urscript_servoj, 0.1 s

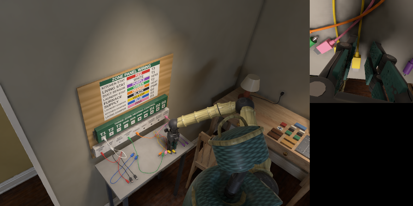R joints 103 31 55 103 -82 -61 -124, 708 -98 36, -5 -1 -100, 17 -98 0, 25. Torso joints 677. Camera -235 454 1332, 72 -29 -63, -34 -94 5
servoj([1.7932, 0.5427, 0.9522, 1.7975, -1.4317, -1.0723, -2.1708])
rq_move(199)
set_torso([0.677])

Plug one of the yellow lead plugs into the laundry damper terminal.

servoj([1.7926, 0.5408, 0.9525, 1.7964, -1.4318, -1.0727, -2.1872])
rq_move(206)
